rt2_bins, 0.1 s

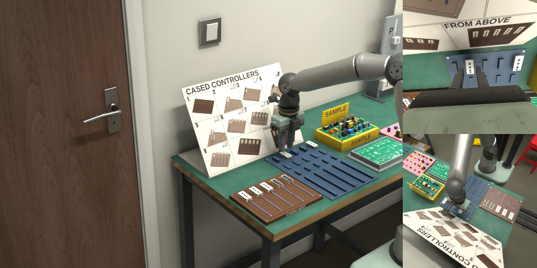R 544 56 44, 0 1 -100, 1 -100 -1, 28. Camera -548 1130 857, 74 -50 -45, -56 -83 -2

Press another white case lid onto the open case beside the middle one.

0 128 128 128 128 128 128 190
